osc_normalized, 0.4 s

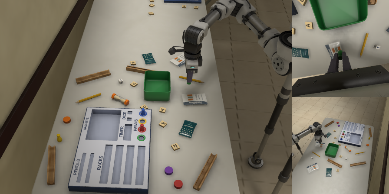R 642 1 104, -1 0 -100, 1 -100 0, 13. Base. Camera 797 1136 1056, 2 -73 -69, -100 -4 1

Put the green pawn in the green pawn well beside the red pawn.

[0.338, 0.496, 0.055, 0.000, 0.000, 0.000, 1.00, 0.000, 0.000, 0.000]
